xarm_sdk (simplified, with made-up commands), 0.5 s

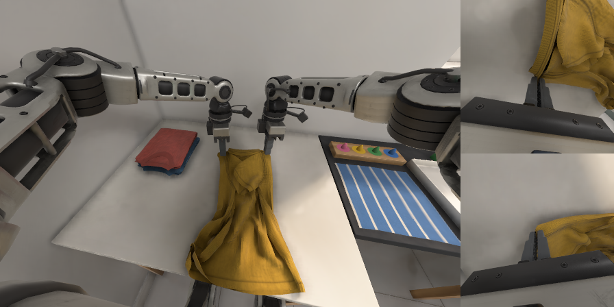R 536 -49 60, -14 -1 -99, -97 -21 14, 4. L 501 105 60, -13 -5 -99, -97 -22 14, 3. Base. Camera 121 14 436, 70 12 -70, 17 -99 0
right.set_servo_cartesian([536.0, -49.4, 60.1, 172.2, 1.2, -77.7])
right.set_gripper_position(33)
left.set_servo_cartesian([501.4, 104.7, 59.9, 172.2, -0.9, -77.1])
left.set_gripper_position(25)
base.move(0.0, 0.0, 0.0)

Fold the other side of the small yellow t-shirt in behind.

right.set_servo_cartesian([527.9, -50.6, 91.2, 174.8, 1.4, -78.6])
right.set_gripper_position(50)
left.set_servo_cartesian([495.7, 102.7, 90.8, 175.0, -0.9, -78.2])
left.set_gripper_position(0)
base.move(-0.1, 0.0, 0.0)
